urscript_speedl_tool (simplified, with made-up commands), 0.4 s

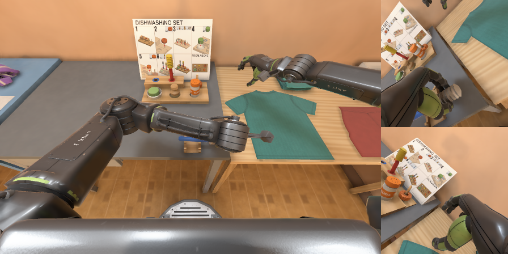R 242 372 543, -17 90 40, -35 -43 83, 67, tips 15 6 124, 24 88 126, 6 87 125, -10 40 66, -21 39 60. L 100 468 272, -6 100 0, -1 0 -100, 25, tips 15 -26 124, 24 -66 126, 7 -66 125, -10 -43 56, -22 -42 51. Base. Head 0 54. Camera 1373, 0 82 58, 100 0 0

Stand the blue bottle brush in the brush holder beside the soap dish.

right: speedl(in_tool([0.000, 0.000, 0.000, 0.00, 0.00, 0.00]), a=5)
right: rq_move(78)
right: set_thumb([0.000, 0.000, 0.000])
right: set_index([0.000, 0.000, 0.000])
right: set_middle([0.000, 0.000, 0.000])
right: set_ring([0.000, 0.000, 0.000])
right: set_little([0.000, 0.000, 0.000])
left: speedl(in_tool([-0.009, -0.008, -0.018, 0.03, 0.07, -0.03]), a=5)
left: rq_move(227)
left: set_thumb([0.000, 0.000, 0.000])
left: set_index([0.000, 0.000, 0.000])
left: set_middle([0.000, 0.000, 0.000])
left: set_ring([0.000, 0.000, 0.000])
left: set_little([0.000, 0.000, 0.000])
set_base([0.000, 0.000, 0.000])
set_head([0.00, 0.00])
